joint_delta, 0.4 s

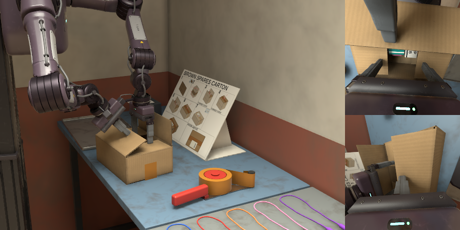R joints 7 45 -86 120 46 -48 -64, 317 -56 969, 62 24 -75, -70 -26 -67, 0. L joints 81 4 -125 87 -54 -8 15, 380 -4 931, 0 0 -100, -36 93 0, 110. Torso joints 940. Base. Camera 214 -1615 1511, 16 94 -30, 98 -17 -1

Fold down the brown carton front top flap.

R503475515431448528551501 L578541561588430535536501 B500500500
